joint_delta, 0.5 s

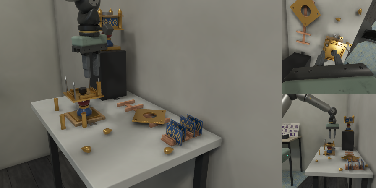R joints -35 27 -25 94 12 62 77, 549 151 162, 0 0 -100, -94 -33 0, 29. Torso joints 500. Base. Camera 230 -583 357, 55 77 -32, 82 -57 1

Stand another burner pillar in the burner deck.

R395458537527466503454500 T499 B500500500
